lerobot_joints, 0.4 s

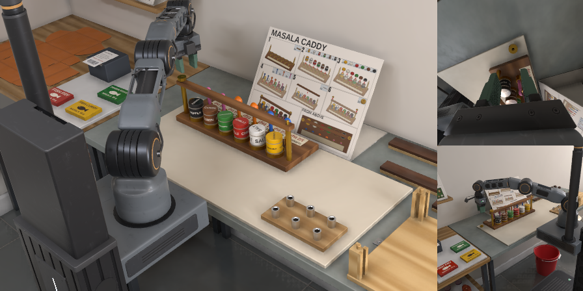R joints -36 63 33 0 83 -41, 571 376 163, 0 0 -100, 98 -22 0, 39. Torso joints 504. Base. Camera -656 -1101 1096, 56 62 -55, 70 -71 -9
{"j1.pos": -36.4, "j2.pos": 63.5, "j3.pos": 33.4, "j4.pos": 0.0, "j5.pos": 83.2, "j6.pos": -41.1, "grip.pos": 41, "t1.pos": 503.7, "forward.pos": 0.0, "left.pos": 0.0, "turn_left.pos": 0.0}

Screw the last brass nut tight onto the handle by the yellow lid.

{"j1.pos": -36.4, "j2.pos": 72.9, "j3.pos": 29.0, "j4.pos": -0.2, "j5.pos": 77.9, "j6.pos": -67.9, "grip.pos": 41, "t1.pos": 503.7, "forward.pos": 0.0, "left.pos": 0.0, "turn_left.pos": 0.0}
